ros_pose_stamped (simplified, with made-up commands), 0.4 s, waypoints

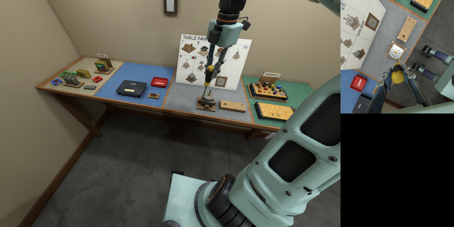R 498 76 234, 2 0 -100, -73 -68 -1, 31. Base. Camera -6 151 523, 61 14 -78, 22 -98 0
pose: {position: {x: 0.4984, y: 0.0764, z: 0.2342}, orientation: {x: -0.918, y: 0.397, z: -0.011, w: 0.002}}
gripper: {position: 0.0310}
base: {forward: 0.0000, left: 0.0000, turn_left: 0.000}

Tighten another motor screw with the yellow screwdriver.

pose: {position: {x: 0.4986, y: 0.0765, z: 0.2322}, orientation: {x: -0.654, y: 0.757, z: -0.011, w: -0.002}}
gripper: {position: 0.0000}
